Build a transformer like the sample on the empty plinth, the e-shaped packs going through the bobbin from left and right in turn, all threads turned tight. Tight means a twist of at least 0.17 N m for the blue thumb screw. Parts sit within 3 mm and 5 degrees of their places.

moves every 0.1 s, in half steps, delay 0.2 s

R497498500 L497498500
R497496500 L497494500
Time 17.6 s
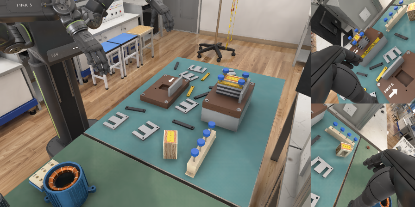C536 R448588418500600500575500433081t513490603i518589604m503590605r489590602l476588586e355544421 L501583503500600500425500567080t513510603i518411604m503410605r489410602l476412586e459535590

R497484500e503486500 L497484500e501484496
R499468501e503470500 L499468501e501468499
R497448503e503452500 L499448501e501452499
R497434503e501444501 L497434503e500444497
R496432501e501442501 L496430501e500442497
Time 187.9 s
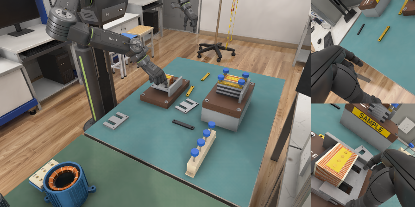C536 R498640474510598515585499448046t512499604i513579605m505536562r491534555l482533549e409564458 L547614590500600500441500581046t513501604i513420605m505463562r492466555l482468550e510554678

R490530482e504508501
R496526496
R501516507
R507508516
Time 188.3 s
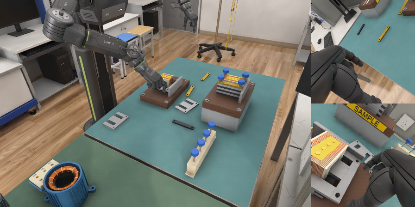C536 R496643468510598515585499448046t512499604i513579605m505536562r491533556l482533549e406564458 L547614590500600500441500581046t513501604i513420605m505463562r492466555l482468550e510554678

R510502521
R511500523
R513498524
R513498524t501500500
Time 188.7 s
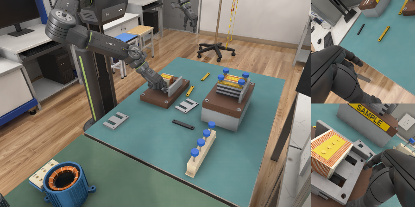C536 R497645471510598515585499448046t512499604i513579605m505536562r491533556l482533549e408565458 L547614590500600500441500581046t513501604i513420605m505463562r492466555l482468550e510554678

R511498523
R510500518
R507500516
R506500511
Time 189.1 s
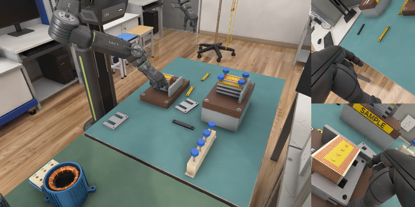C536 R499645474510598514585499447046t512499604i512579605m505536562r491533556l482533549e411566458 L547614590500600500441500581046t513501604i513420605m505463562r492466555l482468550e510554678

R503498509
hold
R497498500t501500501
R493496493t502500501
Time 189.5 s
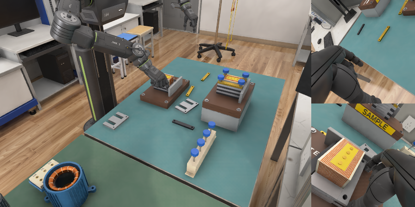C536 R500645476510598514585499448046t512499604i512579605m505536562r491533556l482533549e412567459 L547614590500600500441500581046t513501604i513420605m505463562r492466555l482468550e510554678

R490492487
R487486484t501501500
R485476487t499500499
R482460487
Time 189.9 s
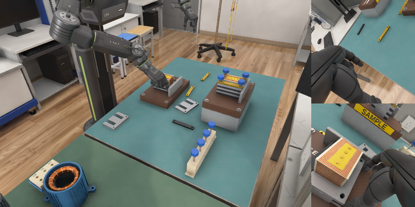C536 R499644475510598514585499448047t514499605i513579605m505536562r491533556l482533549e411567459 L547614590500600500441500581046t513501604i513420605m505463562r492466555l482468550e510554678

R480444489e473466493
R479432490e470458493
R480434491
R483446494
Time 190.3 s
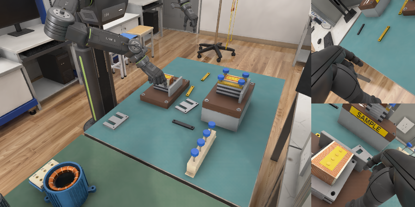C536 R497638473510598514585499447046t513499604i513579605m505536562r491533556l482533549e408564458 L547614590500600500441500581046t513501604i513420605m505463562r492466555l482468550e510554678

R489464497
hold
hold
hold
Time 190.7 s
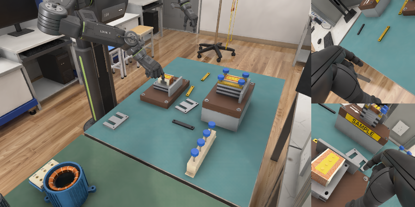C536 R495630472510598514585499447047t512499604i513579605m505536562r491533556l482533549e403558457 L547614590500600500441500581046t513501604i513420605m505463562r492466555l482468550e510554678

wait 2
Lt500501500i500499500
Lt500504500i500496500
Lt500507499i500493499
Lt500508499i500493498
hold
Li500497499
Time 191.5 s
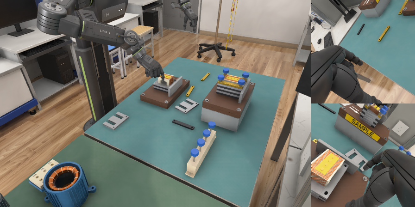C536 R494629472510598514585499448047t512499604i513579605m505536562r491533556l482533549e403558457 L547614590500600500441500581053t513505604i513416605m505463562r492466555l482468550e510554678

hold
hold
hold
B500500497
B502501490
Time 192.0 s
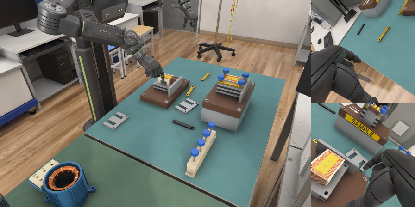C536 R494629472510598514585499448047t512499604i513579605m505536562r491533556l482533549e403558457 L547614590500600500441500581061t513510603i513411604m505463562r492466555l482468550e510554678

B504502478
R499500499 B507502466
B509503455
B510504446
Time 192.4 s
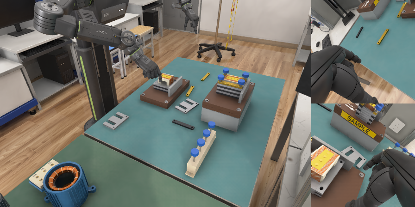C536 R491629468511598514583499444047t512499604i513579605m505536562r491533556l482533549e400558457 L548614584500600500444500583061t513510603i513411604m505463562r492466555l482468550e513554675

B512504437
B513504429
B515505423
B515505420
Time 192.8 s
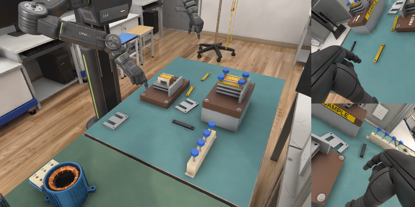C536 R475629456513598512573499431047t512499604i513579605m505536562r491533556l482533549e384558459 L551614561500600500459500591061t513510603i513411604m505463562r492466555l482468550e529554658

B516505418
B515505418
B515505420
B515504423
